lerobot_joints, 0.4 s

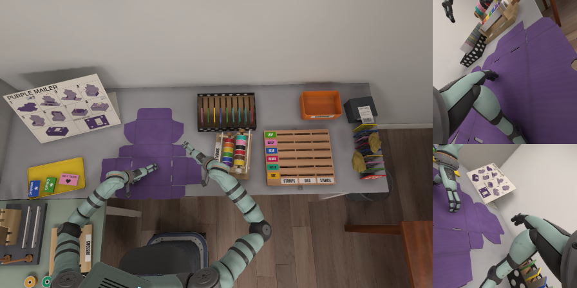R joints 45 54 -30 100 84 -52 8, 583 -178 934, 25 24 -94, 68 64 35, 81, tips 12 -31 89, 18 110 90, 3 111 90. L joints 43 33 -38 93 74 -73 10, 520 78 797, 1 -1 -100, -57 82 -1, 81, tips 11 31 88, 18 -111 90, 3 -113 90. Torso joints 230. Base. Camera 276 -283 2206, 27 0 -96, -3 -100 -1
{"right_j1.pos": 44.6, "right_j2.pos": 54.3, "right_j3.pos": -30.2, "right_j4.pos": 99.7, "right_j5.pos": 83.9, "right_j6.pos": -52.1, "right_j7.pos": 8.0, "right_grip.pos": 100, "right_thumb_x.pos": 12.4, "right_thumb_y.pos": -31.0, "right_thumb_z.pos": 89.2, "right_index_x.pos": 17.8, "right_index_y.pos": 110.3, "right_index_z.pos": 89.9, "right_middle_x.pos": 3.2, "right_middle_y.pos": 110.6, "right_middle_z.pos": 90.5, "left_j1.pos": 43.2, "left_j2.pos": 32.5, "left_j3.pos": -37.7, "left_j4.pos": 92.8, "left_j5.pos": 73.5, "left_j6.pos": -73.0, "left_j7.pos": 9.6, "left_grip.pos": 100, "left_thumb_x.pos": 11.0, "left_thumb_y.pos": 31.4, "left_thumb_z.pos": 88.5, "left_index_x.pos": 17.8, "left_index_y.pos": -110.7, "left_index_z.pos": 89.8, "left_middle_x.pos": 3.0, "left_middle_y.pos": -112.7, "left_middle_z.pos": 89.7, "t1.pos": 229.8, "forward.pos": 0.0, "left.pos": 0.0, "turn_left.pos": 0.0}

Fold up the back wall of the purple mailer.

{"right_j1.pos": 41.3, "right_j2.pos": 50.5, "right_j3.pos": -31.4, "right_j4.pos": 96.9, "right_j5.pos": 78.0, "right_j6.pos": -47.4, "right_j7.pos": 5.3, "right_grip.pos": 100, "right_thumb_x.pos": 12.3, "right_thumb_y.pos": -31.2, "right_thumb_z.pos": 89.0, "right_index_x.pos": 17.8, "right_index_y.pos": 110.3, "right_index_z.pos": 89.9, "right_middle_x.pos": 3.3, "right_middle_y.pos": 110.7, "right_middle_z.pos": 90.4, "left_j1.pos": 34.9, "left_j2.pos": 35.9, "left_j3.pos": -38.3, "left_j4.pos": 107.7, "left_j5.pos": 68.8, "left_j6.pos": -76.1, "left_j7.pos": 18.4, "left_grip.pos": 100, "left_thumb_x.pos": 14.8, "left_thumb_y.pos": 31.3, "left_thumb_z.pos": 89.3, "left_index_x.pos": 17.8, "left_index_y.pos": -109.7, "left_index_z.pos": 89.8, "left_middle_x.pos": 4.3, "left_middle_y.pos": -107.6, "left_middle_z.pos": 92.7, "t1.pos": 228.8, "forward.pos": 0.0, "left.pos": 0.0, "turn_left.pos": 0.0}
